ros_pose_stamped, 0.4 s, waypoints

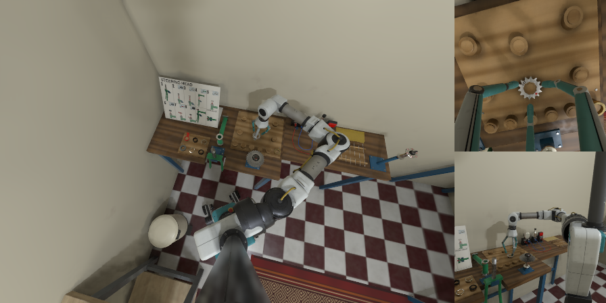R 483 -432 811, -1 0 -100, -98 -18 1, 60, tips 0 -36 199, 31 18 200, -31 18 200. Base. Camera 108 -34 1782, 33 -14 -93, -41 -91 0
pose: {position: {x: 0.4827, y: -0.4316, z: 0.8114}, orientation: {x: 0.768, y: -0.640, z: -0.004, w: 0.001}}
gripper: {position: 0.0596}
thumb: {thumb_x: 0.0000, thumb_y: -0.0361, thumb_z: 0.1995}
index: {index_x: 0.0311, index_y: 0.0181, index_z: 0.1997}
middle: {middle_x: -0.0315, middle_y: 0.0183, middle_z: 0.1995}
base: {forward: 0.0000, left: 0.0000, turn_left: 0.000}

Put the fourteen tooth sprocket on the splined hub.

pose: {position: {x: 0.4825, y: -0.4312, z: 0.7944}, orientation: {x: 0.785, y: -0.620, z: 0.000, w: 0.000}}
gripper: {position: 0.0597}
index: {index_x: 0.0313, index_y: 0.0183, index_z: 0.1997}
middle: {middle_x: -0.0317, middle_y: 0.0184, middle_z: 0.1995}
base: {forward: 0.0000, left: 0.0001, turn_left: 0.000}
